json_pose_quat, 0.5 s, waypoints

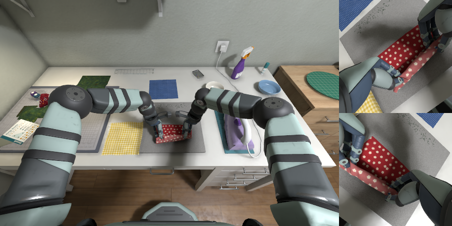R 491 -77 161, -62 21 -75, 77 1 -63, 13, tips 11 18 105, 18 45 106, 3 44 107, -11 39 103. L 480 42 167, -62 -24 -75, -77 -1 64, 0, tips 13 -31 104, 17 -41 105, 4 -38 105, -11 -38 102. Base. Head 0 52. Camera 132 0 812, 61 0 -79, 0 -100 0
{"right": {"position": [0.491, -0.077, 0.161], "rotation": [0.310, -0.685, -0.639, 0.164], "gripper": 0.013, "thumb": [0.011, 0.018, 0.105], "index": [0.018, 0.045, 0.106], "middle": [0.003, 0.044, 0.107], "ring": [-0.011, 0.039, 0.103]}, "left": {"position": [0.480, 0.042, 0.167], "rotation": [0.319, 0.694, -0.626, -0.158], "gripper": 0.000, "thumb": [0.013, -0.031, 0.104], "index": [0.017, -0.041, 0.105], "middle": [0.004, -0.038, 0.105], "ring": [-0.011, -0.038, 0.102]}, "base": [0.000, 0.000, 0.000], "head": [0.001, 0.907]}

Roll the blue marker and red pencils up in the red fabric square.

{"right": {"position": [0.489, -0.077, 0.162], "rotation": [0.346, -0.674, -0.621, 0.201], "gripper": 0.000, "thumb": [0.014, 0.038, 0.100], "index": [0.017, 0.033, 0.101], "middle": [0.004, 0.038, 0.103], "ring": [-0.011, 0.039, 0.102]}, "left": {"position": [0.479, 0.042, 0.167], "rotation": [0.354, 0.682, -0.609, -0.197], "thumb": [0.014, -0.042, 0.100], "index": [0.017, -0.033, 0.102], "middle": [0.004, -0.034, 0.103]}}
